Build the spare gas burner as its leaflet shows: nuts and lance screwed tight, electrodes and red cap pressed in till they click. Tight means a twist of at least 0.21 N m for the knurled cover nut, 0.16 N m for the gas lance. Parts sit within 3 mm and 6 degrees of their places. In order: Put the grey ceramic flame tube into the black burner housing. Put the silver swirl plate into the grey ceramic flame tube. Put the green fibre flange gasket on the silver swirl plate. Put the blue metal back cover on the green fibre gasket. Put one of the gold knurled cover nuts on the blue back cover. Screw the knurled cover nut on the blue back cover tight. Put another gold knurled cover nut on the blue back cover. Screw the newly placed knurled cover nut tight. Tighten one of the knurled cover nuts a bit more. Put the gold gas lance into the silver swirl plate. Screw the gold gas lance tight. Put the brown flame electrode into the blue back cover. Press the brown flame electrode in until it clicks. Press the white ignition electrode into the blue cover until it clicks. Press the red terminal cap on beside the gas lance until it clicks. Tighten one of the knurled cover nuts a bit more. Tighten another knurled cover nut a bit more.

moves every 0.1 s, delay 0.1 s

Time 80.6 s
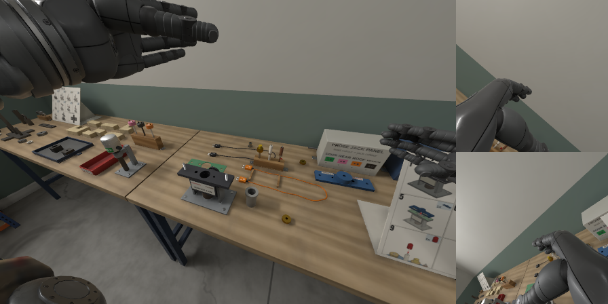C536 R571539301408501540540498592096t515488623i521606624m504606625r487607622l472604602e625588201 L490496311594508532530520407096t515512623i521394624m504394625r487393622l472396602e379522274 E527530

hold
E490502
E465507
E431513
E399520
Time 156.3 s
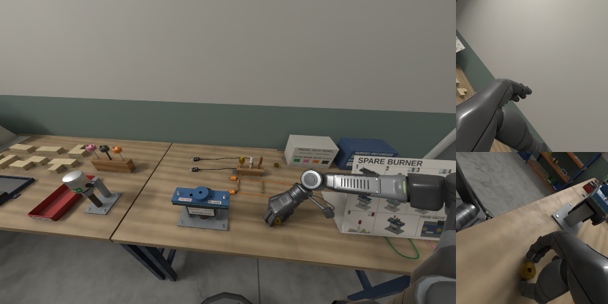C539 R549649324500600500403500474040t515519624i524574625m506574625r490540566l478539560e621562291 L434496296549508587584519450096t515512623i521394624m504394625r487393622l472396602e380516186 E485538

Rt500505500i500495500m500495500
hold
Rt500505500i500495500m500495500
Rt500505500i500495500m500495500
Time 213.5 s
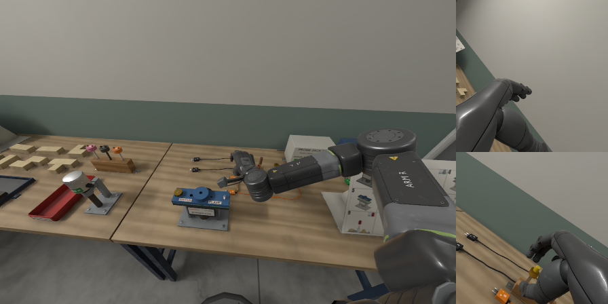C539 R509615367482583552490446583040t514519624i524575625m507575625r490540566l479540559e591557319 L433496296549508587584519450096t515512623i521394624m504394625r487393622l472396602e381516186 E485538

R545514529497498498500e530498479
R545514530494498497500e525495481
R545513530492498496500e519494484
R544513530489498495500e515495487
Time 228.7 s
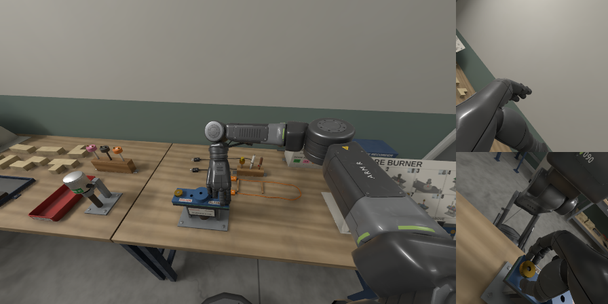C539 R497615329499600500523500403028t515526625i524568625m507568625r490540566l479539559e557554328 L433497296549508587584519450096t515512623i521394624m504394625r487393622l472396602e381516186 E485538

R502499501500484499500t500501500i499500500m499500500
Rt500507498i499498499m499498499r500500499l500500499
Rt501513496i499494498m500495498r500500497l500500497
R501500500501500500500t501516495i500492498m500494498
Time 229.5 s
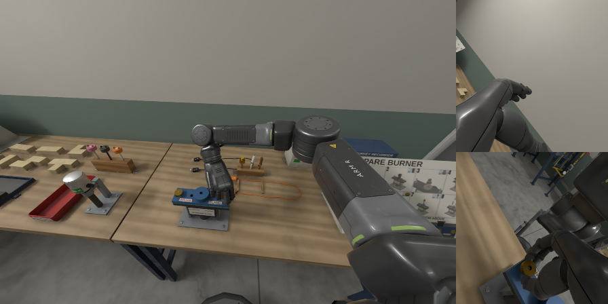C539 R497615330500600500543500410021t515529624i524566625m506565625r490540562l479540556e554554328 L433497296549508587584519450096t515512623i521394624m504394625r487393622l472396602e381516186 E485538

R503499500t501512497r500500497l500500498
Rl500500498
Rm500495498r500501497l500500498
Rt501515496i499493498l500501498
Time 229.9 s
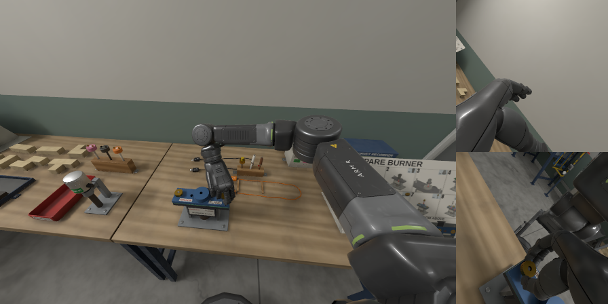C539 R497614330500600500543500410022t515529624i524566625m506565625r490540558l479541553e554554328 L434497296549508587584519450096t515512623i521394624m504394625r487393622l472396602e381516186 E485538

Rt502517495i499492498m500494497
Rt502518495r500501499
R502500500500508500500m500493498
R502500500500519500500m500493498r499501499e514501499
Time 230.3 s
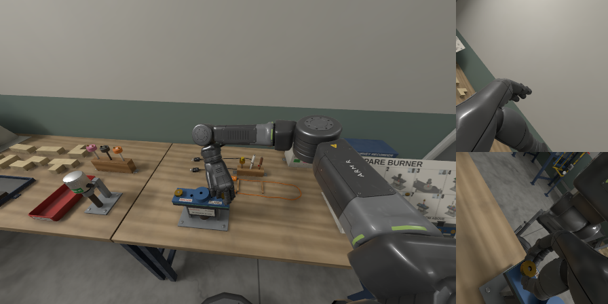C539 R497615330500600500539500408021t514529624i524565625m506564625r490542557l478541551e555554328 L434497296549508587584519450096t515512623i521394624m504394625r487393622l472396602e382516186 E485538

R502500500500533501500r499501499
R502500500500544501500e533500497
R502500500500550500500t504516495i498493498m500493497
R502500500500552500500e545498491
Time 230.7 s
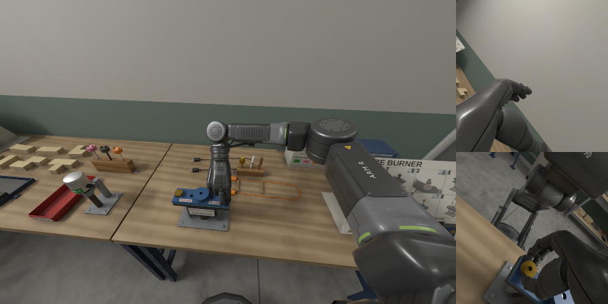C539 R497615330500600500492500400021t513529624i524565625m506565625r490542556l478542551e563555328 L434497296549508587584519450096t515512623i521394624m504394625r487393622l472396602e381516186 E485538

R501500499500552501500t504514496i499494498m499494497r500501500
R501500499500553501500t504515496e546494485
R502500500500552501500t504516495i499493498
R501499500500552501500t504518495m500493498
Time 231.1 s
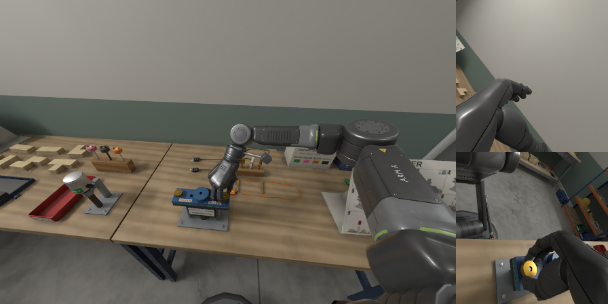C539 R497615330501600500421501439021t514529624i524565625m506565624r490543556l478542551e585553322 L433497296549508587584519450096t515512623i521394624m504394625r487393622l472396602e381516186 E485538

R501500499500547501500i498492498e528482485 Le500501500
R500499499500540501500t504517495e516472488
R500500500500536500500
R500500500500533500500
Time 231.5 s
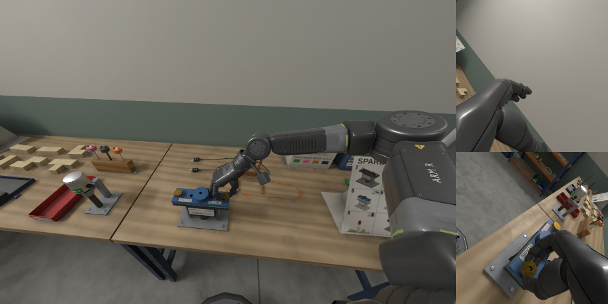C539 R497615330500600500401500489021t514530624i523566625m506565625r490543556l478542551e592546318 L433497296549508587584519450096t515512623i521394624m504394625r487393622l472396602e381516186 E485538

R500500499500531500500e501484496
R500500499500530500500e505501498
R500500499500531500500e506521501
R500500499500537500500e503537505 Le500501501
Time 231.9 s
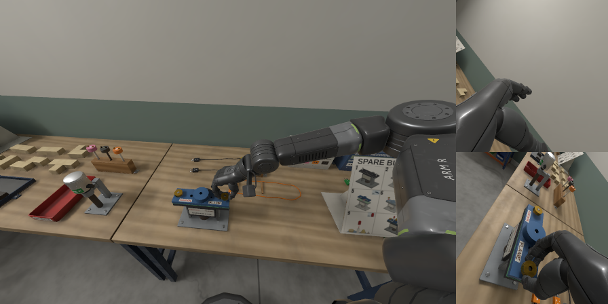C539 R498615330500600500408500539021t514530624i523566625m506565625r490543556l478542551e594542316 L433497296549508587584519450096t515512623i521394624m504394625r487393622l472396602e381516186 E485538

R500500500500542500500t503513496i499493498m500494498e495539508
R500499501500539501500t501505499i500497499m500498499
R499499501500533500500t500499500i500501500m500501500
R500500500501520500500t500499500
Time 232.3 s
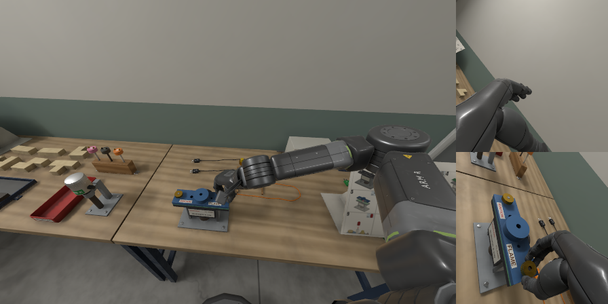C539 R497616330500600500441500580023t514528624i524566625m506565625r490543556l478542551e590555320 L433498296549508587584519450096t515512623i521394624m504394625r487393622l472396602e380517187 E485538

R500499500t500499500i500502500m500502500
Rt501498500i500503500m500502500
Rt501497500i500504500m500503500
Ri500502500
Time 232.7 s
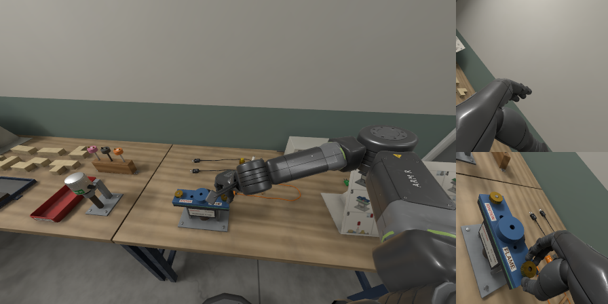C539 R497616330500600501446499584028t514526624i524569625m506568625r490543556l478542551e589555320 L433498296549508587584519450096t515512623i521394624m504394625r487393622l472396602e380517187 E485538

Rt500498500r500498503l500499501
R500500501t500499500m500501500r500497504l501498505
R499501501499500500500t501499500r500498507l500499504
Rl500499503
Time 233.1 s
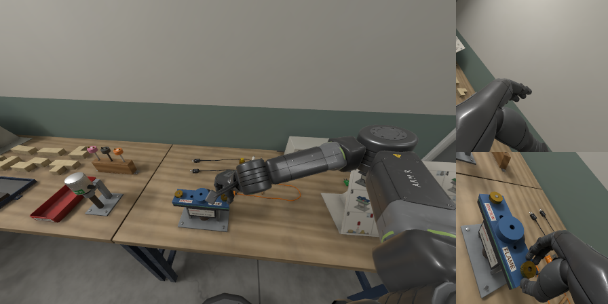C539 R497616330500600500446500584031t514524624i524570625m506570625r490540560l478540555e588555321 L433498296549508587584519450096t515512623i521394624m504394625r487393622l472396602e380517187 E485538

Rr500500504l500500502
hold
Rr500500502l501500502
R501499501500495500500r500500502
R501499501500483500500l500500502
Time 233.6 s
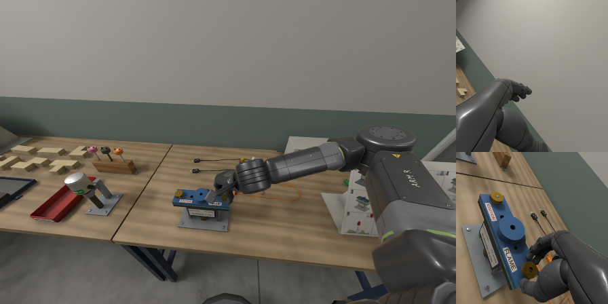C539 R497616330500600500446500584031t515524624i524570625m506570625r490540564l478540557e588555321 L433498296549508587584519450096t515512623i521394624m504394625r487393622l472396602e380517187 E485538

R501500500500472499500
R501500500500465499500e515487491
R501500500500462500500
R500499501500462501500
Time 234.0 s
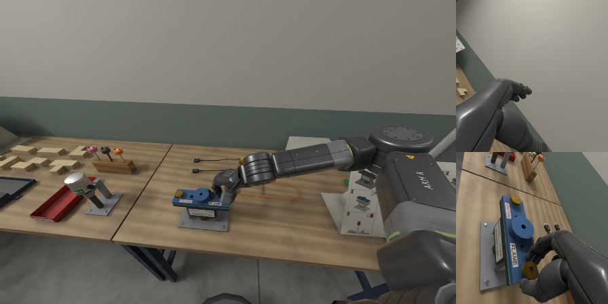C539 R497616330501600500416501555031t515524624i524570625m506570625r490540566l478540559e595551317 L433498296549508587584519450096t515512623i521394624m504394625r487393622l472396602e380516187 E485538

R500499501500464501500
R500500502500465500500
R500500501500464500500
R500499500500462500500e491526506
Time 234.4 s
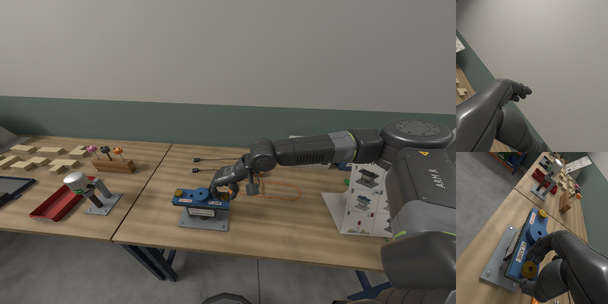C539 R497615330501600500400501506031t515524624i524570625m506570625r490540566l478540559e595551317 L433497296549508587584519450096t515512623i521394624m504394625r487393622l472396602e380516186 E485538

R500499500499459500500e487534508
R501500500499455500500l501499501
R500501500500449500500
R499499500500445500500
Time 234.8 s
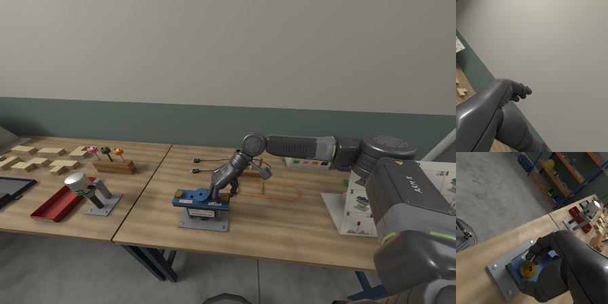C539 R497617330501600500410500456031t515524624i524570625m506570625r490540566l478539559e589561320 L433498296549508587584519450096t515512623i521394624m504394625r487393622l472396602e380517187 E485538

R499500500500445500500t500501500m500499500e452504517
R500499500500451500500t500505500i500496500m500496500
R500499500501461500500
R501499500501476500500t500504500i500496500m500496500
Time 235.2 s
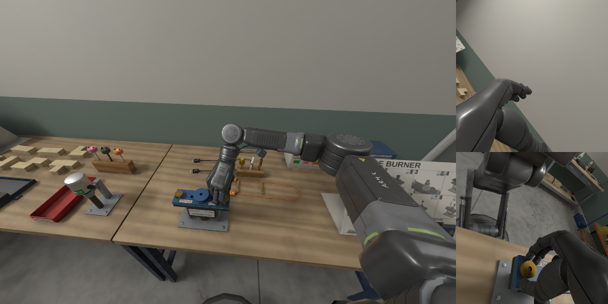C539 R497616330500600500472500404027t515526624i524568625m506568625r490540566l479539560e569564327 L433498296549508587585519450096t515512623i521394624m504394625r487393622l472396602e381516186 E485538

R501500500500490499500t500501500i500501500m501500500
Rt500506498i500498499m500499499r500500499l500500499
R501500500500500500500t501511497i499495499m500496498r500500497l500500497
Rt501509498i499496499m500497499l501500497
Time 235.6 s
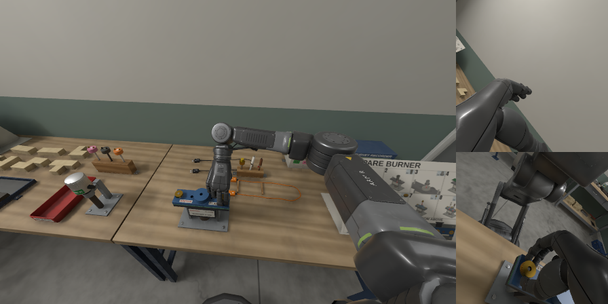C539 R497616330500600500486500401024t515528624i524567625m506566625r490540566l479539559e566564327 L433498296549508587584519450096t515512623i521394624m504394625r487393622l472396602e380516187 E485538

R501499500r500500497
R501499500500508500500t501510498i500496499m500497499r500500497l501501497e507497499
R501499500500520500500t501511497i500495499m500496499
R501499500501534500500t501512497r500500497
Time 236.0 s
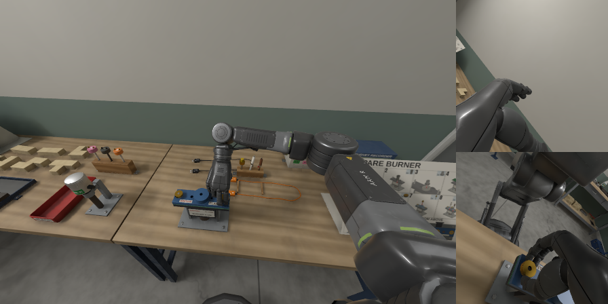C539 R497616330500600500479500402022t515529624i524566625m506565624r490540562l479539555e570563326 L433498296549508587584519450096t515512623i521394624m504394625r487393622l472396602e381517187 E485538

R501500499500544500500t502513497i499493499m500494499r500500497l500500498e539499489
R501500499500550501500l500500498
R501499499500552501500t503515496i499493498m499494498r500501497l500500498
R501500499500551500500t503517495i499492498l500501498e539490483
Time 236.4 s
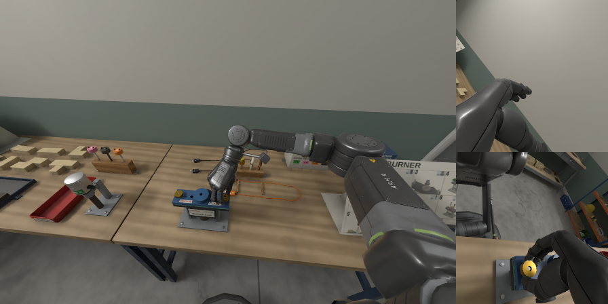C539 R497616330500600500424500435021t514529624i524565625m507564625r490540559l479540553e586563321 L433498296549508587584519450096t515512623i521394624m504394625r487393622l472396602e380517186 E485538

R501500499500548500500t504517495
R500500499500545500500r500501499l500501499
R500500499500541501500l500501499
R500500499500538501500
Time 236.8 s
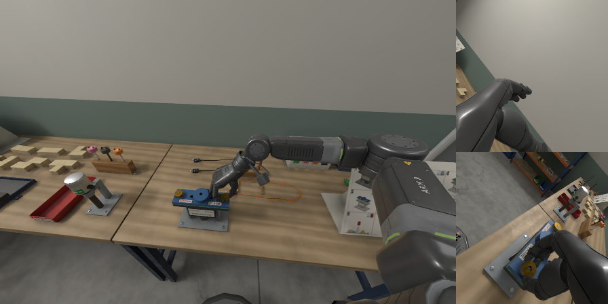C539 R497616330501600500400501497020t513529624i524565625m506563625r490541557l478541551e596557316 L433498296549508587584519450096t515512623i521394624m504394625r487393622l472396602e380516187 E485538

R500500499500538500500t505516496i498493498r499501499
R499500499500540499500
R499500499501542499500
R499500499501546500500
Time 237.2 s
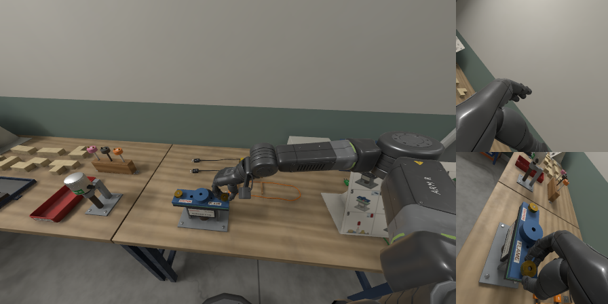C539 R497616330500600499410501544020t514529624i524565625m505564625r490542556l478541551e597557316 L433498296549508587584519450096t515512623i521394624m504394625r487393622l472396602e380516187 E485538

R498500500501549500500t505514496r500501500
R498500500500552500500
R498500500500552499500
R498500500500552499500e446507519
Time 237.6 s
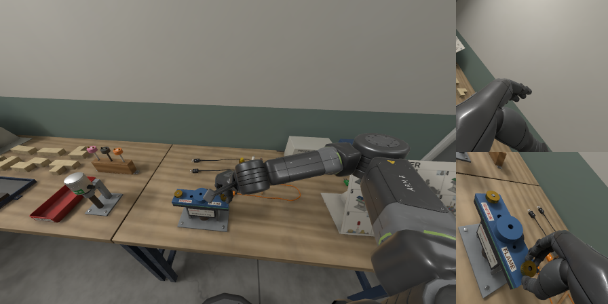C539 R497616330499600499459500591021t514529624i523565625m505564625r490543556l478541551e586561321 L433498296549508587584520450096t515512623i521394624m504394625r487393622l472396602e380516187 E485538

R498499500501549499500t503509498i499495499m500497499e447493516
R498499501501541498500t501502500i500499500m500499500e454490511
R498499501501526498500t500499500i500501500m500501500
R499500501500502499500t501499500i500502500m500501500
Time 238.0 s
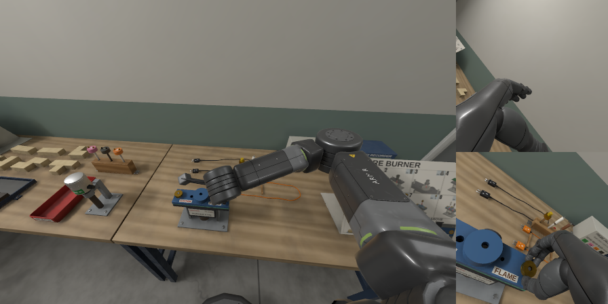C539 R497617330499600500530500595022t513528624i523566626m505565625r490543556l478541551e564562328 L433498296549508587584519450096t515512623i521394624m504394625r487393622l472396602e380516187 E485538

R500500501500479499500t501498500i500502500m500502500
R501499501500462499500t501498500i500503500e535488494
R502499501500453500500t500496500m500503500
R502500501500449500500e552489484
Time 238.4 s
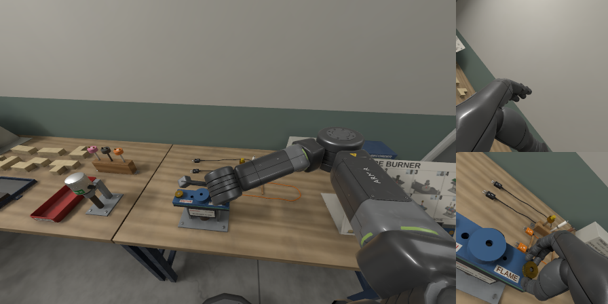C539 R497617330500600500496500600027t514526624i524569626m505567625r490543556l478541551e577558325 L433498296549508587584519450096t515512623i521394624m504394625r487393622l472396602e380517187 E485538

R502500501500448500500t500498500i500501500r500498503l500499503
R502499500500448500500t501499500m501501500r500497504
R501499501500449500500t501500500r500498507l501498506e533491482
R501499502500455500500l501499503
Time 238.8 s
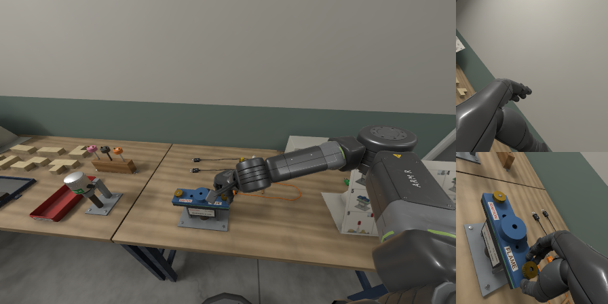C539 R497616329501600500429501571032t514523624i524570626m506570625r490541559l478540553e593554318 L433497296549508587584519450096t515512623i521394624m504394625r487393622l472396602e380516187 E485538

R500499502500461501500r500500504
R500500502500463501500l500500502
R500500502500464501500r500500502
R500499502500465500500r500500502e496509503
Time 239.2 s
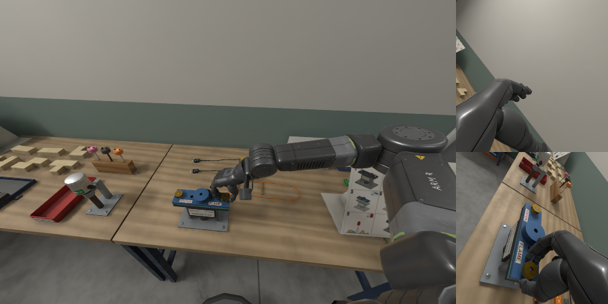C539 R497617330501600500404501527032t515523624i524570626m506570625r490540564l479539556e596552316 L433498296549508587584519450096t515512623i521394624m504394625r487393622l472396602e380517187 E485538

R500499501500461500500l500500502e491524506
R500500500500457500500e483533509
R500501500500453500500
R500499500500450500500l501500501
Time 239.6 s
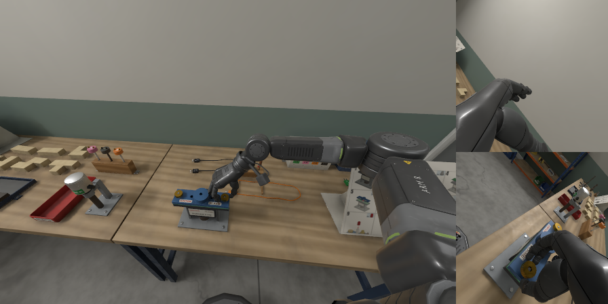C539 R497616330500600500406500465032t515523624i524570626m506570625r490540566l478539559e590563319 L433498296549508587584519450096t515512623i521394624m504394625r487393622l472396602e380516187 E485538

R500500500500448500500
R499499500500448500500e457502516
R499499500500452500500t500505500i500495500m500496500
R500499500500460499500m500495500
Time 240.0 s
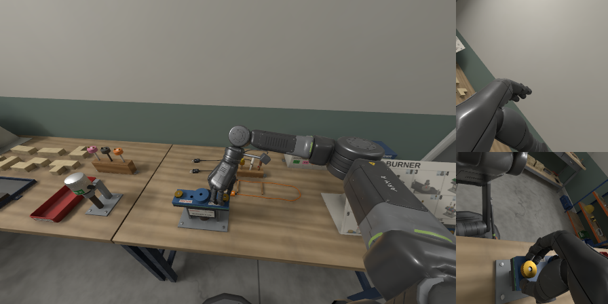C539 R497616330500600500454500411032t515523624i524570626m506570625r490540566l479539560e573565326 L433498296549508587584519450096t515512623i521394624m504394625r487393622l472396602e380516186 E485538

R501500500500472499500t500505500i500494500m500495500
R501500501500486500500t500502500i500499500m500500499
Rt501508498i500497499m500498499r500500499l500500499
R502499500501500500500t501514496i499493498m500495498r500500497l500500497
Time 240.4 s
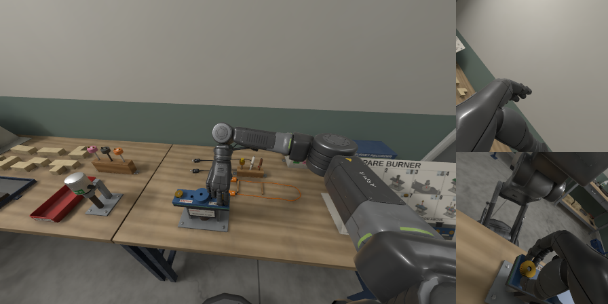C539 R497616330500600499486499401024t515527625i524566626m506566625r490540566l479539560e567565327 L433498296549508587584519450096t515512623i521394624m504394625r487393622l472396602e381516187 E485538

Rt502518495i499491497m500493498
Rt502515495m500495498r500500497
R501499500500504500500t502518495i499489497m500493498r500500497l501501498
R501499500500515500500t502516495i499490497m500494498l501501498e512498498
